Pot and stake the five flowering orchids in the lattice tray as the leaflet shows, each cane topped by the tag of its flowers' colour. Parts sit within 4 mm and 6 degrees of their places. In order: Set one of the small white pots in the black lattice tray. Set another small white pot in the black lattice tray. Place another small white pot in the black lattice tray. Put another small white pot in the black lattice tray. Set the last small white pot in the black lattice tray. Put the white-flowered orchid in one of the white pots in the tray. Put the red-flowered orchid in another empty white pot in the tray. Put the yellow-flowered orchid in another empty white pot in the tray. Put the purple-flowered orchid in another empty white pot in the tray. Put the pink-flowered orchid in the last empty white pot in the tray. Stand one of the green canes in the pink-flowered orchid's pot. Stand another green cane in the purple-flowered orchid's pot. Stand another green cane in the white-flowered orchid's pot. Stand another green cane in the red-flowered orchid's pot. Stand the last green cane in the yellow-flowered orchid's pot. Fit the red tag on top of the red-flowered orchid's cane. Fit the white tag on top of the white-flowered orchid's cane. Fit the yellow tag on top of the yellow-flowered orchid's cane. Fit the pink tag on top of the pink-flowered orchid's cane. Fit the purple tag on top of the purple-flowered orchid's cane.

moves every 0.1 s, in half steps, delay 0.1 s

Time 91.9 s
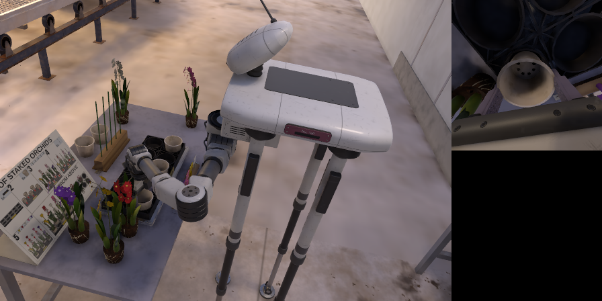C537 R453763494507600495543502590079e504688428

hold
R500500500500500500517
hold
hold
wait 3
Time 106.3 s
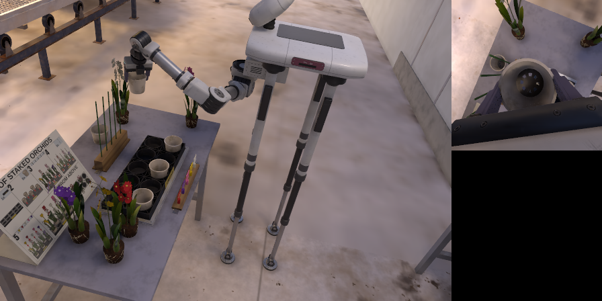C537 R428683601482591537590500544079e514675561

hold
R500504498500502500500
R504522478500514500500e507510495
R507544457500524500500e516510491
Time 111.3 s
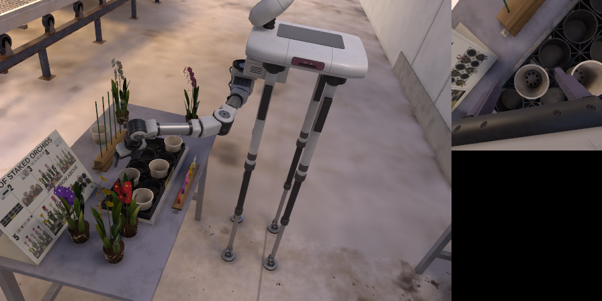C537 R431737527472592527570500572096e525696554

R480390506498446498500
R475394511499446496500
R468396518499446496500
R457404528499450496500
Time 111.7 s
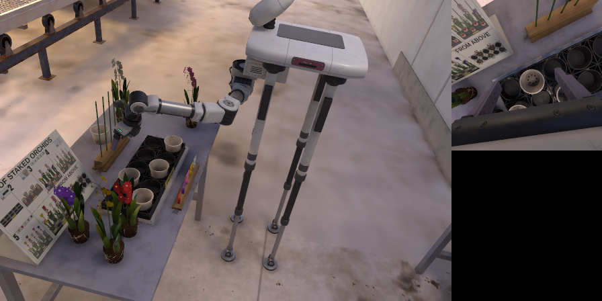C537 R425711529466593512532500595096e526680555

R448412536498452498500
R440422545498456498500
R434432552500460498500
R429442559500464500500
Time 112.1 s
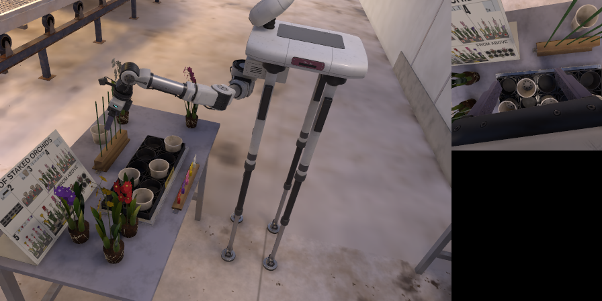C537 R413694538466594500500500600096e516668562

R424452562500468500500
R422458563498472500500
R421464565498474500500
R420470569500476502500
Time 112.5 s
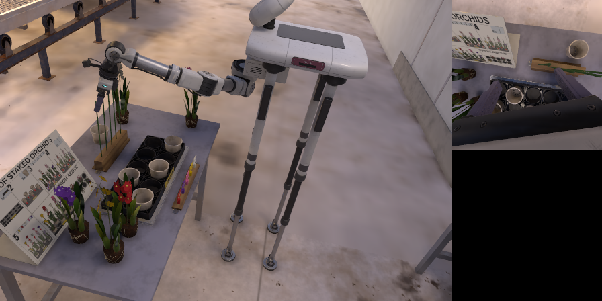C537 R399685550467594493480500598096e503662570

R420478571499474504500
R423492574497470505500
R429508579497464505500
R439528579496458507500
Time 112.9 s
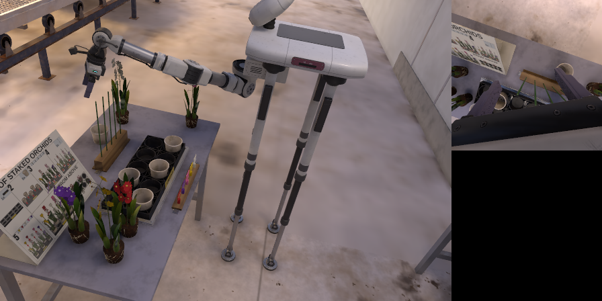C537 R381683567467593484457500590096e484659590

R449546577494454509500
R463562572492452509500
R473574570492450511500
R485584564492450511500
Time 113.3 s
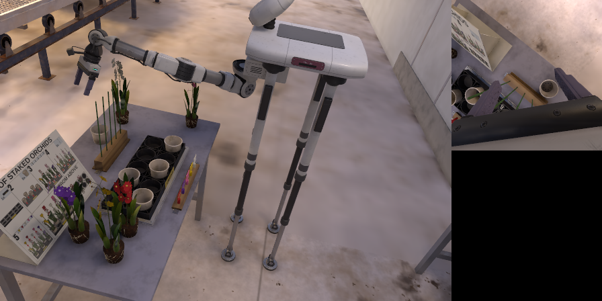C537 R373693581469590470432501573096e479661596

R495590556490450508500
R502594551489452506500
R508596549489454506500
R515596544489454506500
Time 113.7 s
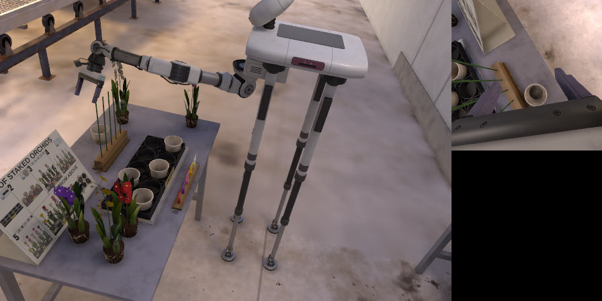C537 R372714594479585451409501541096e472669603

R520596541489454506500
R522598541487456503500
R523600539487458501500
R521590535487460501500
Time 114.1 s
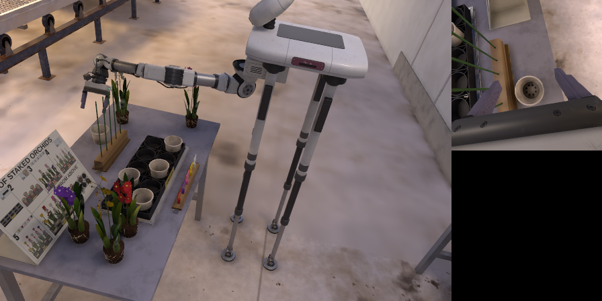C537 R376735603495579439400501510096e466680613

R519576528490466500500
R514550521494478501500
R508524510498490500500
hold
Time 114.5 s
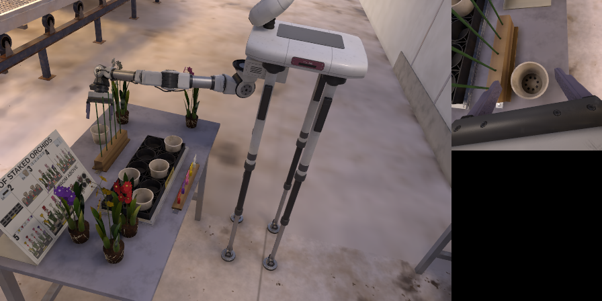C537 R379746607505576435400500492096e463688621

hold
hold
R498524489
R498550479
R499568473
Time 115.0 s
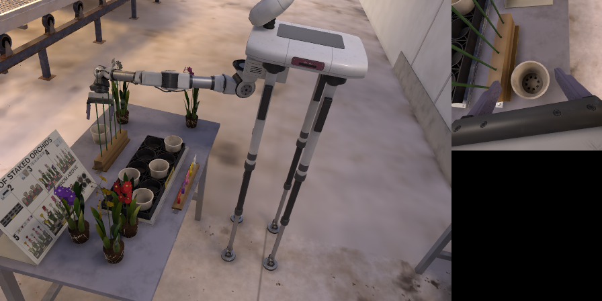C537 R379749606506576436400501492096e462691621

R501568476
R502556480
R501540484500500500497
R500522490
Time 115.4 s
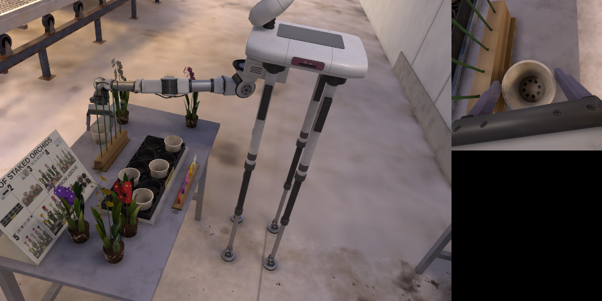C537 R379762601506576436400501492096e463698621

R499510496
hold
hold
R500500500500500500497
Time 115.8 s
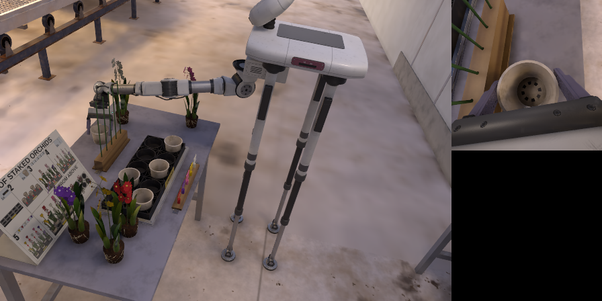C537 R379764600506576436400501492093e463699622

hold
R500500500500500500497
hold
R500500500500500500497
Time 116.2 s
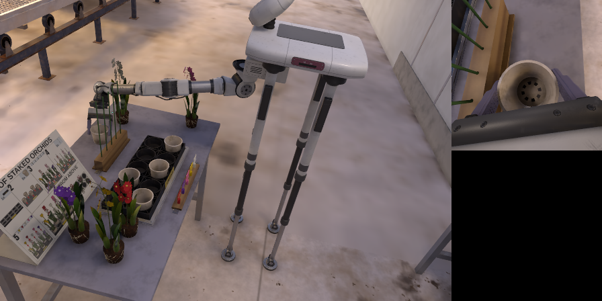C537 R379764600506576436400501492087e463699622

hold
R500500500500500500497
hold
R500494500500500500497
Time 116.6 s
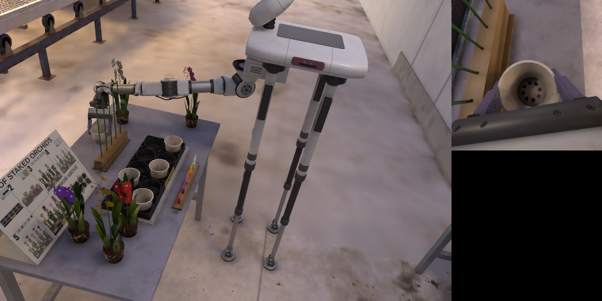C537 R379764600506576436400501492082e463699622

R500470500
R500444498500502500500
R499426496500504500500
R499420496500506500497
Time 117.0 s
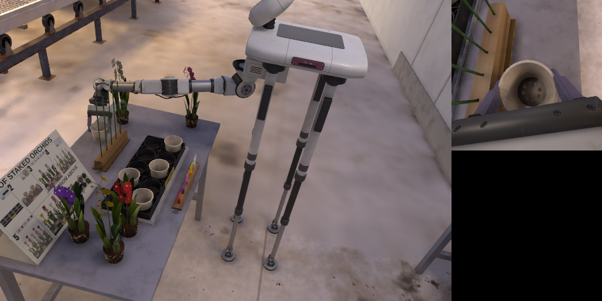C537 R379756600505576435400501493080e463693618

R497412493500508500500
R498406491500510500500
R498398489500512500500
R496392489500514500500
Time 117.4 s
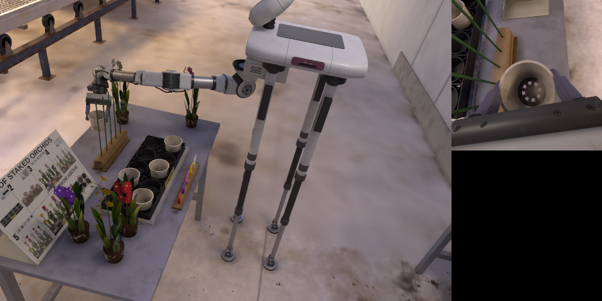C537 R379737598501576435400501500079e466681613

R495388487500514500500
R495390487500514500500
R497390485500516500500
R497390483500516500500
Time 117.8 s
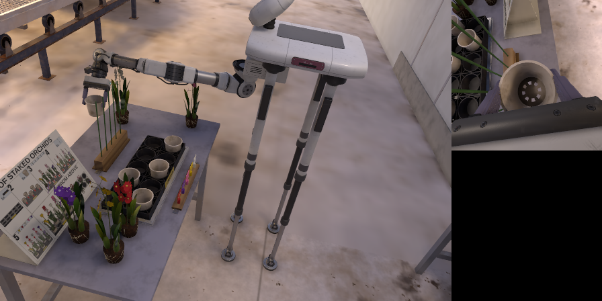C537 R378717596495576436400500509079e469671610

R499390477500514500500
R502394472500512500500
R508398459500512500500
R513404446500510500500
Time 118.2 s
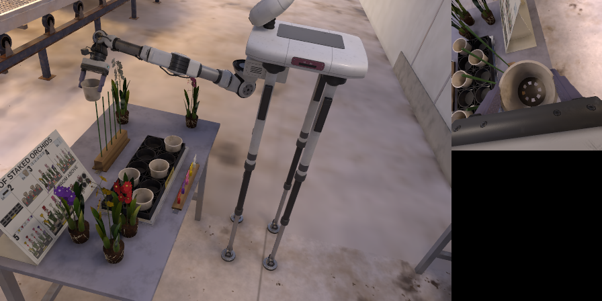C537 R378691590487577437402500521079e474658608

R520416431
R526430422
R530446412
R534460405498496500500
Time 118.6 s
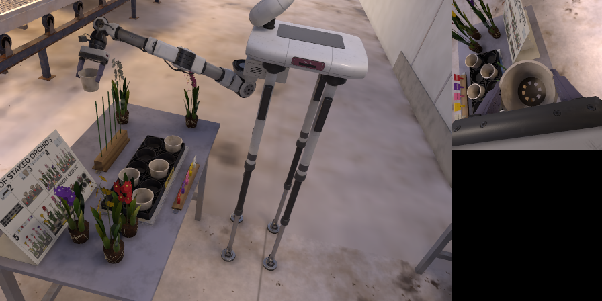C537 R382676578485577438403500524079e478653605

R539474398498494500500
R542486396500492500500
R544496397500488500500
R544506397500486500500
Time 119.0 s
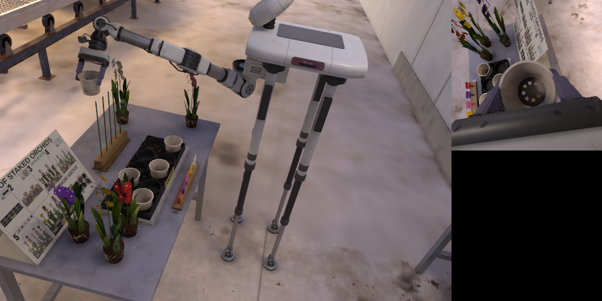C537 R392670554488577437402501519079e486650595

R547518401500486500500
R552528405500484500500
R560544418500482500500e540520443
R566560438500482500500e551526433
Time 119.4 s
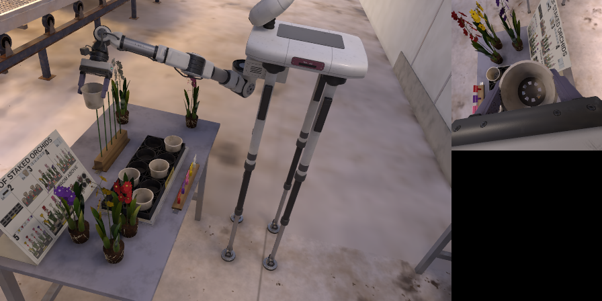C537 R400673536494577436400501510079e490652588

R567574465500482500500
R566584487500480500500
R563590511500480500500
R558592526500482500500
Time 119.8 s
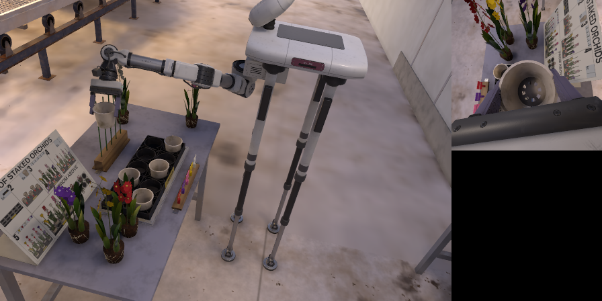C537 R416690528504576435400500494079e504657573

R553590540500486498500
R549590549502486498500
R544588556502486498500
R540586561500486500500
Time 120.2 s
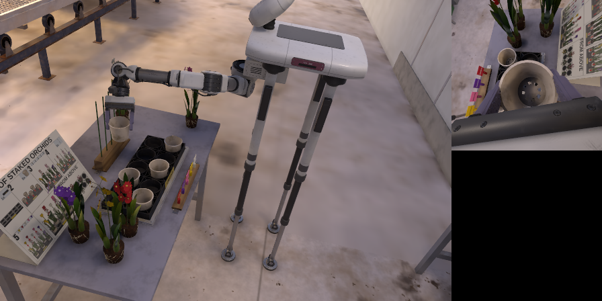C537 R425707535510576436401500485079e510659568

R538584565500488500500
R539582567502490498500
R537582567502490498500e493522494
R535580568500490500500
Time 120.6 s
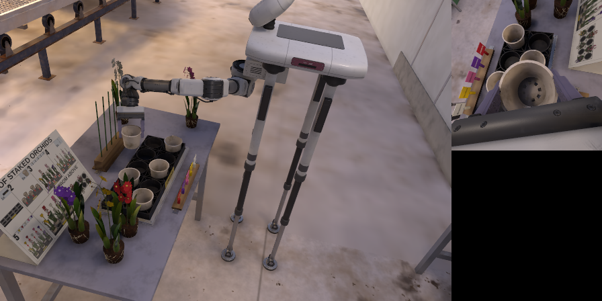C537 R434724548515576437403500477079e511665565

R534580570500490500500
R533578570502490498500
R528568561502490498500
R523552548500492500500
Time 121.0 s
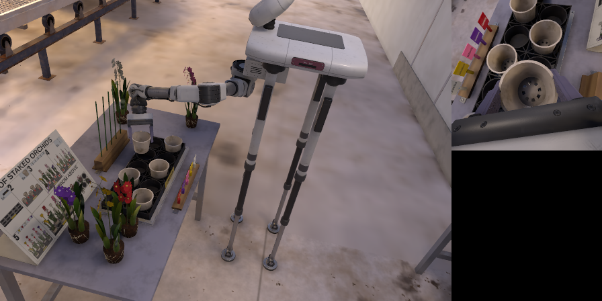C537 R441743564520576438405500469079e507672564

R513528525500496500500
R504510509
hold
hold
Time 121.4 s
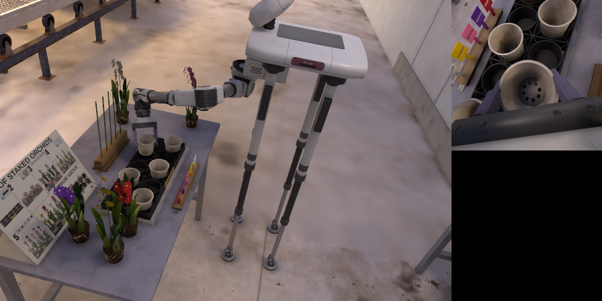C537 R444749569521576438406500467079e506674565

hold
hold
R502524498
R504548499
R502556498
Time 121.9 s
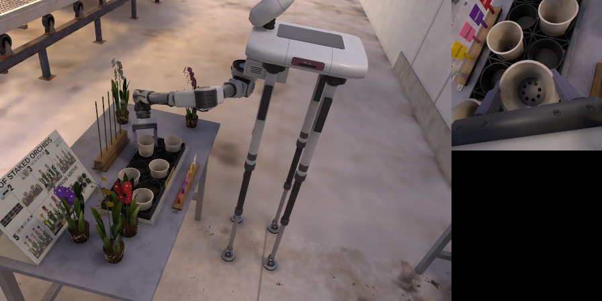C537 R444752569522576439406500467079e506675564

R500548500
R502534500502500500500
R500522500
R500510500
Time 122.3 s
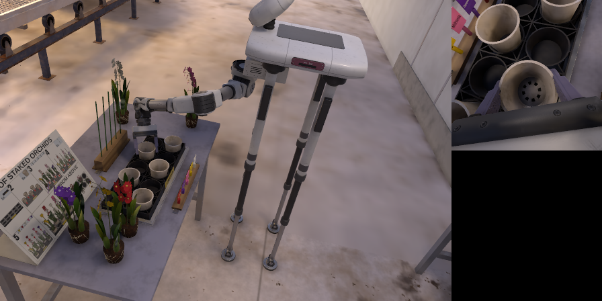C537 R444761569522576439406500467079e504681564

R500504500
hold
hold
R500502500500500500517
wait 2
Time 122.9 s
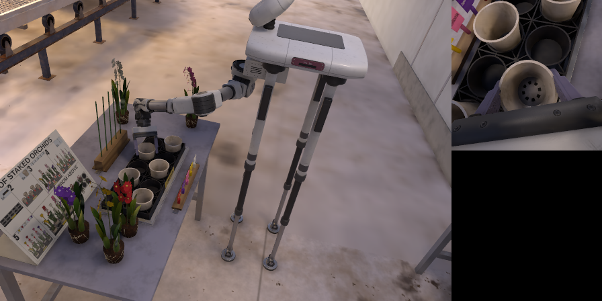C537 R444762569522576439406500467079e504682564

R500500500
hold
hold
R500484502
R497456504
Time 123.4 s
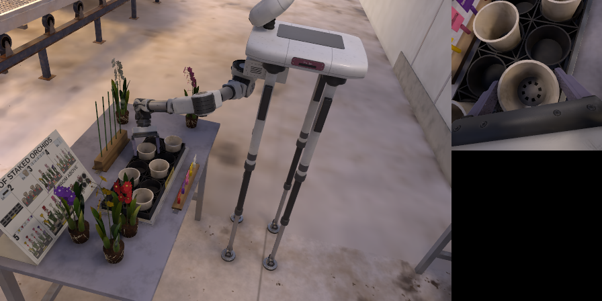C537 R444762569522576439406500467096e504682564

R494438511500506500500
R491436525498514500500
R484450540496526499500
R472466557496542499500
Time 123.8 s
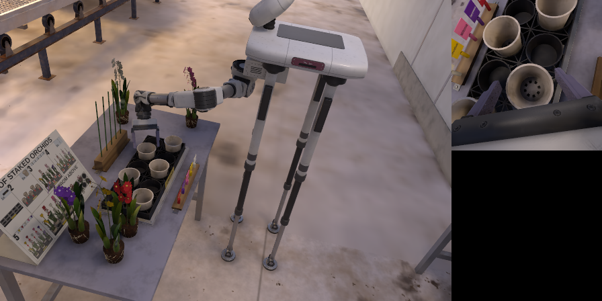C537 R443749572517576437404500473096e505673566

R467480571496554499497
R463488578496558499500
R463494580496560501500
R463496582494562501497
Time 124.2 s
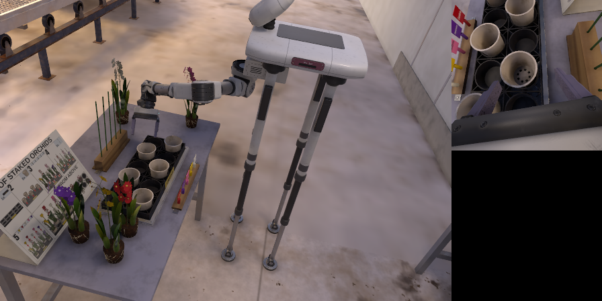C537 R436745585496574433400500506093e502670569

R462496584493562503500
R462494586495562503497
R464494586497560504500
R463494588497562504497e491510504
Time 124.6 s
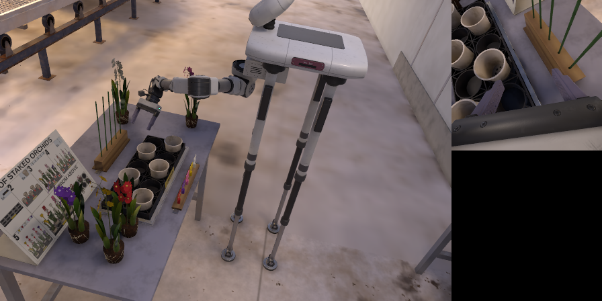C537 R427744605462570440416500554087e497666574

R463496588497562504500e495526495
R463496588497562504497e494520499
R465496591497562505500e496502501
R467494591499562506500
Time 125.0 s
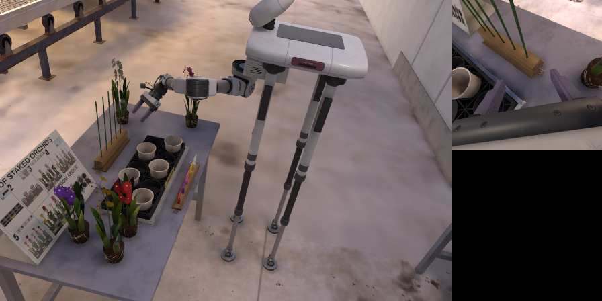C537 R420743621440568458443501582081e496669573

R469494592499562506500
R471494592499560506500
R474496585501556504500e497500504
R477496571501548504500e497498504
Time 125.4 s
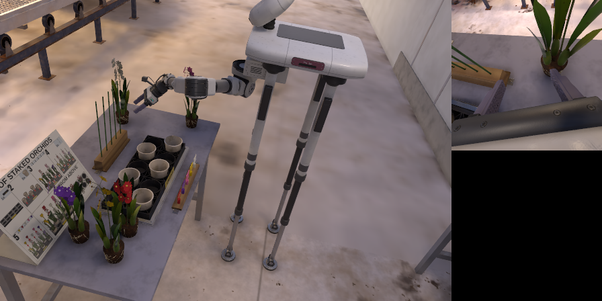C537 R413742643424565490489502599081e494669575

R484498548502534502500
R493500523
R497500504502504500500
hold
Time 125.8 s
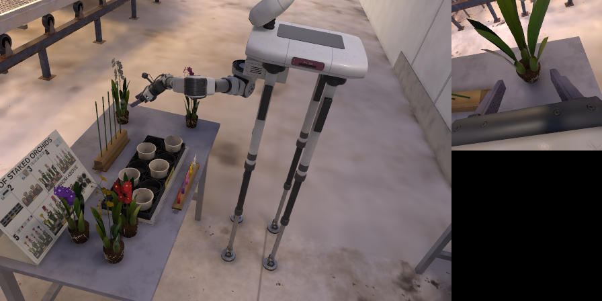C537 R410742652423564506509502600081e494669575

hold
R477520501
R453540502500498500500
R438552506e460540524
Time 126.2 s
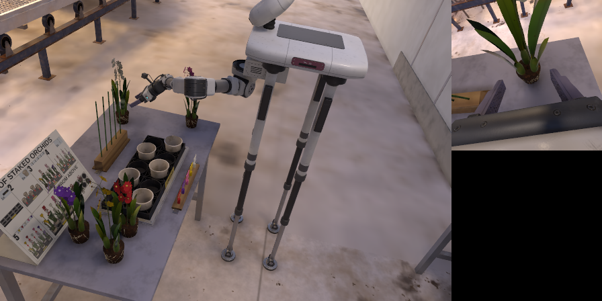C537 R408743652423563506509501600081e493670575

R438552504
R450542504
R463530503500500500460
R479516502500500500460
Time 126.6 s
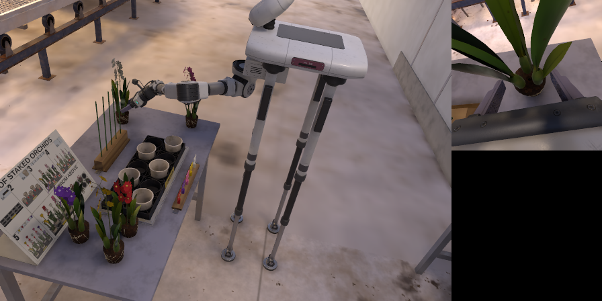C537 R395754653423564506508501600081e485680580

R492508500500500500460
hold
hold
R500500500500500500460
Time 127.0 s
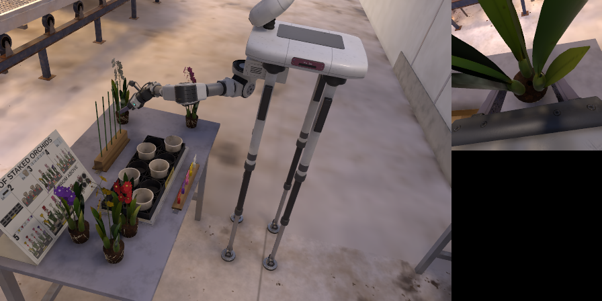C537 R393756653423564506508501600060e484681581

R498500500500500500490
R498500500500500500490
R500500500500500500490
hold
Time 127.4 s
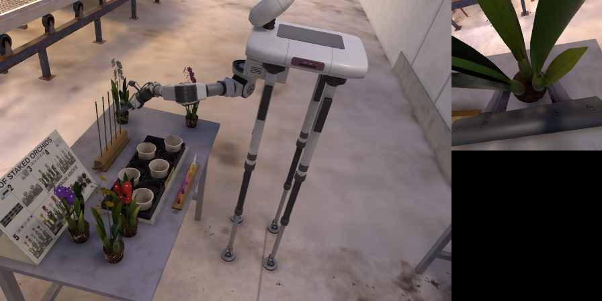C537 R393756653423564506508501600058e484681581

hold
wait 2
R499472504e501474504
R496444511500504500500e505452507
R490430527500512500500e503444513
